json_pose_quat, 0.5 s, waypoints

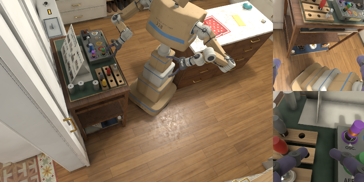R 510 -265 1037, 69 -29 -67, -38 -92 0, 37, tips 0 -27 146, 0 27 146. L 355 222 1147, 26 -69 -67, -61 -66 44, 126, tips 0 75 146, 0 -74 147. Base. Camera 1260 525 2224, -45 -28 -85, -63 77 8
{"right": {"position": [0.510, -0.265, 1.037], "rotation": [0.081, 0.895, -0.178, 0.400], "gripper": 0.037, "thumb": [0.000, -0.027, 0.146], "index": [0.000, 0.027, 0.146]}, "left": {"position": [0.355, 0.222, 1.147], "rotation": [0.323, 0.878, -0.258, 0.242], "gripper": 0.126, "thumb": [0.000, 0.075, 0.146], "index": [0.000, -0.074, 0.147]}, "base": [0.000, 0.000, 0.000]}

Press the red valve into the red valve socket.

{"right": {"position": [0.549, -0.165, 1.025], "rotation": [0.074, 0.898, -0.169, 0.400]}, "left": {"position": [0.355, 0.222, 1.148]}}
